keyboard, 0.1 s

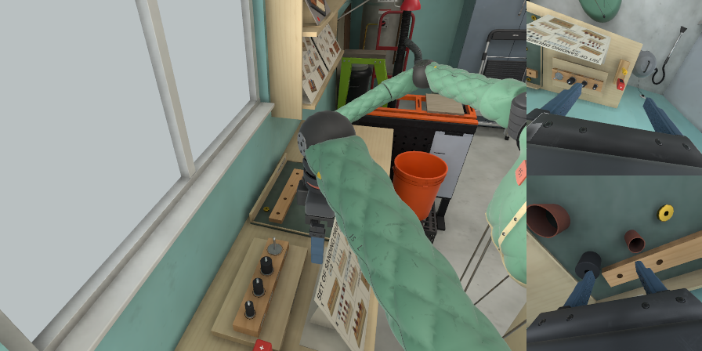R 173 956 1367, -16 98 9, -52 0 -85, 72. L 81 474 450, 0 100 0, -26 0 -97, 110. Base. Camera 1058, -4 59 81, 100 6 0

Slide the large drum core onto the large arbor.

R> d6 f3 w13
